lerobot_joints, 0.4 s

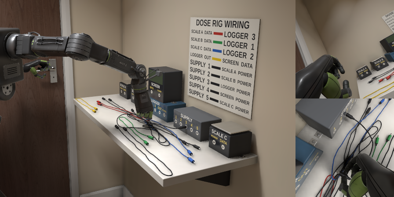R joints 76 113 -103 85 94 -56 114, 217 -694 43, 56 27 -79, -56 -58 -59, 0, tips 18 36 106, 19 56 108, 6 45 63, -10 43 56, -22 42 51. L joints 3 5 -23 125 50 -43 -26, 407 -65 169, 40 -71 -59, -42 43 -80, 9, tips 18 -30 106, 17 -65 108, 6 -43 74, -10 -40 66, -22 -39 60. Torso joints 459. Base. Camera -1178 -1131 504, 93 28 -25, 29 -96 1
{"right_j1.pos": 76.4, "right_j2.pos": 112.6, "right_j3.pos": -102.8, "right_j4.pos": 84.8, "right_j5.pos": 93.6, "right_j6.pos": -56.2, "right_j7.pos": 113.6, "right_grip.pos": 0, "right_thumb_x.pos": 18.2, "right_thumb_y.pos": 36.3, "right_thumb_z.pos": 106.1, "right_index_x.pos": 18.5, "right_index_y.pos": 55.8, "right_index_z.pos": 108.4, "right_middle_x.pos": 6.3, "right_middle_y.pos": 44.7, "right_middle_z.pos": 62.9, "right_ring_x.pos": -10.5, "right_ring_y.pos": 43.1, "right_ring_z.pos": 55.8, "right_little_x.pos": -22.0, "right_little_y.pos": 42.1, "right_little_z.pos": 51.1, "left_j1.pos": 3.3, "left_j2.pos": 5.3, "left_j3.pos": -23.1, "left_j4.pos": 125.1, "left_j5.pos": 50.4, "left_j6.pos": -43.4, "left_j7.pos": -26.2, "left_grip.pos": 10, "left_thumb_x.pos": 17.6, "left_thumb_y.pos": -29.8, "left_thumb_z.pos": 106.1, "left_index_x.pos": 17.5, "left_index_y.pos": -64.6, "left_index_z.pos": 108.0, "left_middle_x.pos": 6.2, "left_middle_y.pos": -43.4, "left_middle_z.pos": 74.1, "left_ring_x.pos": -9.8, "left_ring_y.pos": -40.0, "left_ring_z.pos": 66.1, "left_little_x.pos": -21.6, "left_little_y.pos": -39.3, "left_little_z.pos": 59.5, "t1.pos": 459.4, "forward.pos": 0.0, "left.pos": 0.0, "turn_left.pos": 0.0}

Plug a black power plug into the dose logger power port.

{"right_j1.pos": 76.4, "right_j2.pos": 110.8, "right_j3.pos": -103.9, "right_j4.pos": 81.9, "right_j5.pos": 94.6, "right_j6.pos": -55.4, "right_j7.pos": 114.0, "right_grip.pos": 0, "right_thumb_x.pos": 21.2, "right_thumb_y.pos": 60.2, "right_thumb_z.pos": 89.4, "right_index_x.pos": 24.7, "right_index_y.pos": 33.0, "right_index_z.pos": 89.2, "right_middle_x.pos": 6.3, "right_middle_y.pos": 44.8, "right_middle_z.pos": 62.9, "right_ring_x.pos": -10.7, "right_ring_y.pos": 43.4, "right_ring_z.pos": 55.5, "right_little_x.pos": -21.4, "right_little_y.pos": 41.6, "right_little_z.pos": 51.1, "left_j1.pos": 3.3, "left_j2.pos": 5.4, "left_j3.pos": -23.1, "left_j4.pos": 125.2, "left_j5.pos": 50.5, "left_j6.pos": -43.4, "left_j7.pos": -26.2, "left_grip.pos": 9, "left_thumb_x.pos": 17.6, "left_thumb_y.pos": -29.9, "left_thumb_z.pos": 105.8, "left_index_x.pos": 17.3, "left_index_y.pos": -64.6, "left_index_z.pos": 107.2, "left_middle_x.pos": 6.1, "left_middle_y.pos": -43.4, "left_middle_z.pos": 73.8, "left_ring_x.pos": -9.8, "left_ring_y.pos": -40.4, "left_ring_z.pos": 65.9, "left_little_x.pos": -21.4, "left_little_y.pos": -39.3, "left_little_z.pos": 59.5, "t1.pos": 459.1, "forward.pos": 0.0, "left.pos": 0.1, "turn_left.pos": 0.0}
